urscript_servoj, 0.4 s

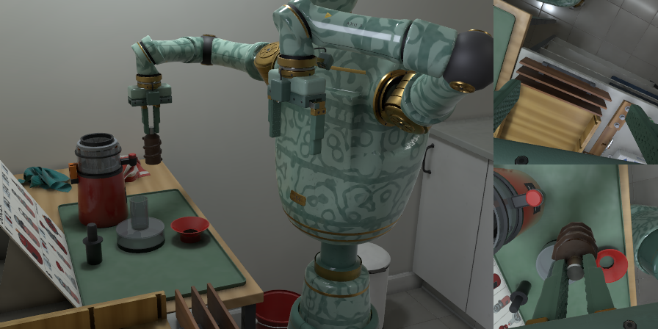R joints 58 89 -49 121 133 -118 -8, 333 -424 283, 0 1 -100, -98 18 0, 17. L joints 137 53 -106 119 161 -117 103, 344 229 434, 0 0 -100, 0 100 0, 110. Torso joints 440. Base. Camera 1004 1070 775, -52 -78 -35, -84 55 1
servoj([1.0179, 1.5468, -0.8480, 2.1135, 2.3155, -2.0578, -0.1339]) # right
rq_move(216) # right
servoj([2.3975, 0.9272, -1.8532, 2.0809, 2.8162, -2.0416, 1.7984]) # left
rq_move(0) # left
set_torso([0.440])
set_base([0.000, 0.000, 0.0000])

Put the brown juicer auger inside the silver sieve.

servoj([1.3167, 1.3967, -0.8718, 1.8097, 2.6583, -2.5735, 0.0561]) # right
rq_move(255) # right
servoj([2.3933, 0.9287, -1.8531, 2.0833, 2.8113, -2.0386, 1.7975]) # left
set_torso([0.441])
set_base([0.000, 0.000, -0.0003])
